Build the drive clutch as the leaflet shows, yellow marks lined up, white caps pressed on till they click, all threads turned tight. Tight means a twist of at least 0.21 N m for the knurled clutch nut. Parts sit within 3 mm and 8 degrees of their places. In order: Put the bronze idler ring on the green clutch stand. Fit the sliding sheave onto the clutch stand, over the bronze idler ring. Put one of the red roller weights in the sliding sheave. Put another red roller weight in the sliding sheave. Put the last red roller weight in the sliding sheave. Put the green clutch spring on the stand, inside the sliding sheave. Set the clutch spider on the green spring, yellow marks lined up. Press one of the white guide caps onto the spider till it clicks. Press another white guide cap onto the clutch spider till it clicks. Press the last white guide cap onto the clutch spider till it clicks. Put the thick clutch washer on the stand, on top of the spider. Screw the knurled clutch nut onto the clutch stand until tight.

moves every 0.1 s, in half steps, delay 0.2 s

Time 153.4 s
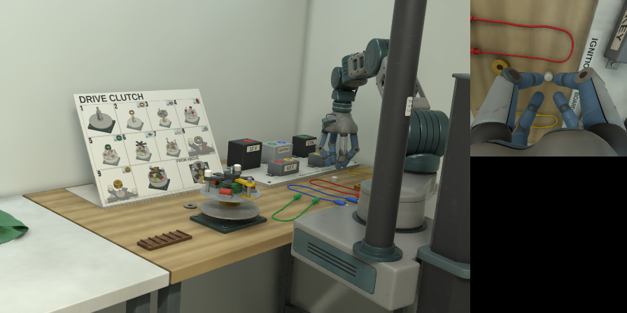C513 R587612711500600500486500599030t500475658i524500657m500524657r475500658e600524644

R500538500
R500528500
R502514499
hold
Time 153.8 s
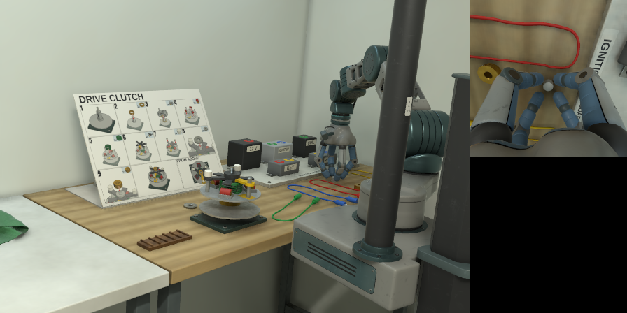C513 R587621712500600500486500599030t500475658i524500657m500524657r475500658e600529646

R500500500
Rt500506500i495500500m500495500r505500500
hold
Rt500506500r506500500
Rt500506500i495500500m500495500r506500500
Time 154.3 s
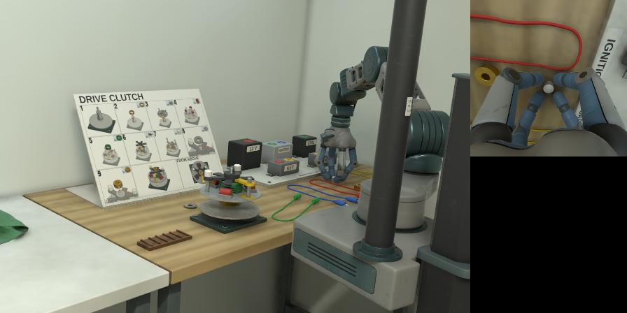C513 R587622712500600500486500599026t500478658i522500657m500523657r477500658e600529646

Rt500506500i495500500m500495500r506500500
Rt500506500i495500500m500495500r506500500
Rt500502499i499500499m500499499r502500499
Rt500508495i489500494m500488494r512500493
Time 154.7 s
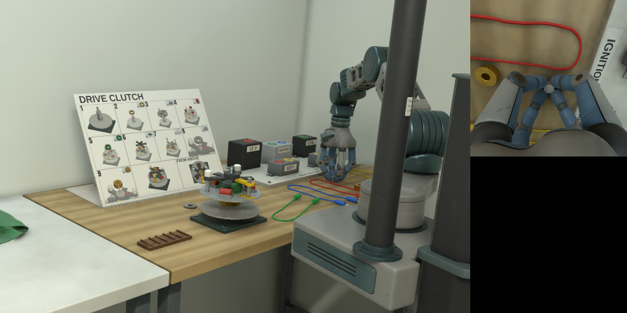C513 R587622712500600500486500599016t500484658i518500658m500518658r483500658e600529646

Rt500515491i478500487m500477487r523500486
Rt500520487i471500481m500470480r530500480
Rt500519488i472500482m500471481r528500481
hold
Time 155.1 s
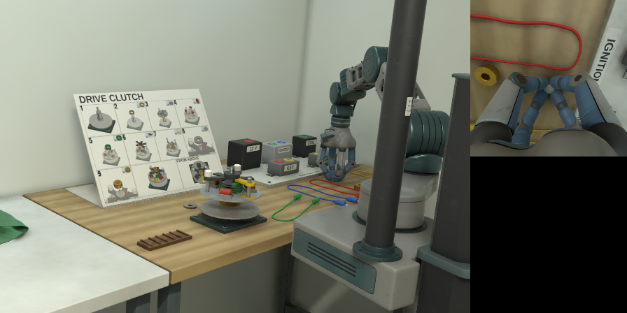C513 R587622712500600500486500599012t500486657i516500657m500517657r485500657e600529646

Rt500518490r528500482
hold
hold
R500482500
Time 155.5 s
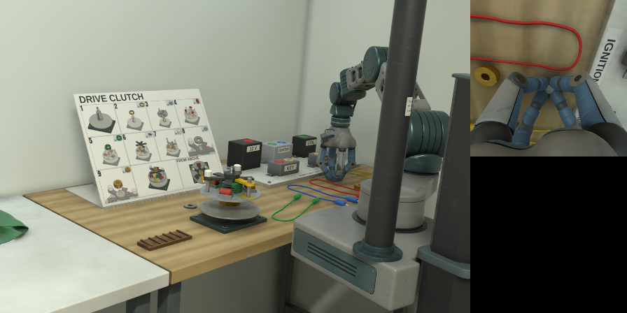C513 R587622712500600500486500599011t500486656i516500657m500517657r485500657e600529646

R498462496
R487452477
R472454456504502500500
R458456431512502501500
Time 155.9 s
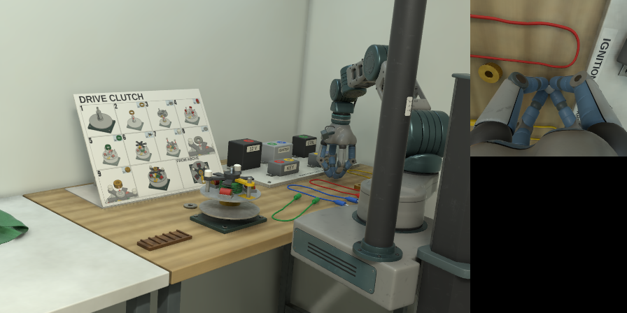C513 R587617711500600500486500599011t500486657i516500657m500517657r485500657e600525644

R448458409517502503500
R443462399522502505500
R441464395527502505500e513440383
R442468392525502506500
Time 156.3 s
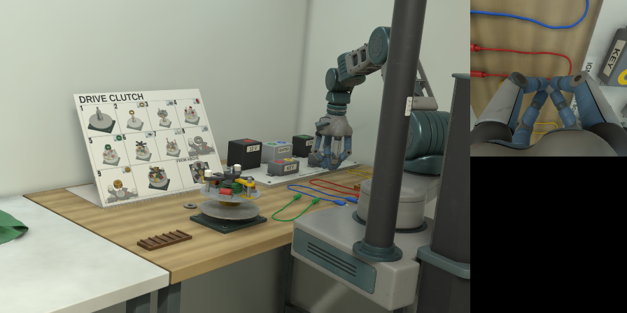C513 R579609698499600508487492599011t500486657i516500657m500517657r485500657e600514631

R442470392521502508500
R440472396513502509500
R440472396506502508500
R440474396500502509500
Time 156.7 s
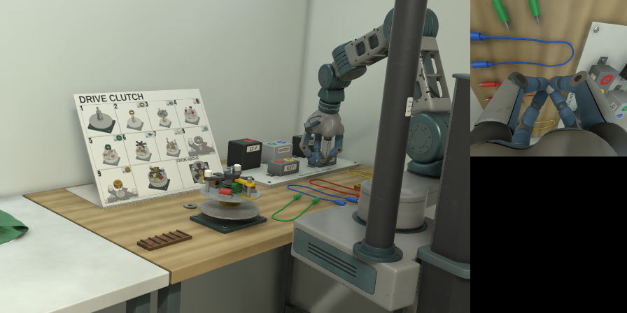C513 R567602677495596527490473596011t500486657i516500657m500517657r485500657e603503607

R440474398494502507500
R440476398492500506500
R438476397490500507500
R438476397489502505500
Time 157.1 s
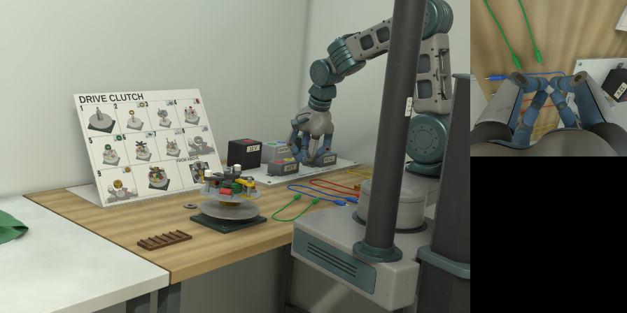C513 R554596655490595530493470595011t500486657i516500657m500517657r485500657e607498594

R439478399486502502500
R438480397482502500500
R438480397478502495500e467502505
R436480398475502490500i473501482m500471480r528501482e451504508
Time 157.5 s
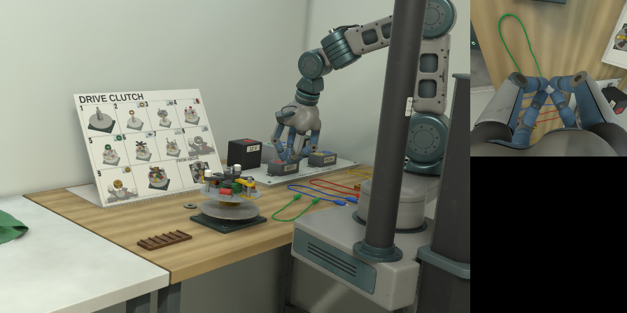C513 R541591634486596523496476597011t500486657i516500657m500517657r485500657e609497591

R436482398476502487500
R434484398480502485500
R437488399484502485500
R445494411489500490500
